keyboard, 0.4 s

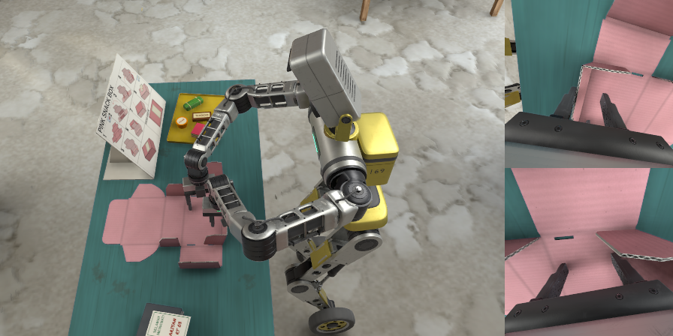R -192 1406 957, 3 98 -19, 99 0 16, 80. L -119 1359 851, -3 100 0, -100 -3 -2, 44. Base. Camera 1422, -1 78 62, 100 1 0

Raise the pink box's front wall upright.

L> d4 f4 l1 x1
